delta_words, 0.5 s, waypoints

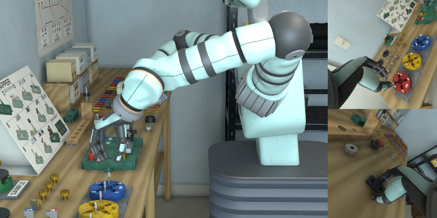R -143 605 1974, 0 100 0, 0 0 100, 36, tips 13 16 104, 20 64 105, 5 64 105. L -121 400 1115, 0 100 0, 91 0 -40, 19, tips 13 -23 105, 20 -55 105, 5 -55 105. Base. Camera 617, 0 26 97, 100 1 0

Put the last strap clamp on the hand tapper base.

R down 2 tipaway 0 close 14t500506500i500492499m500492500 L right 0 open 1t500500500m500499500 B500500500
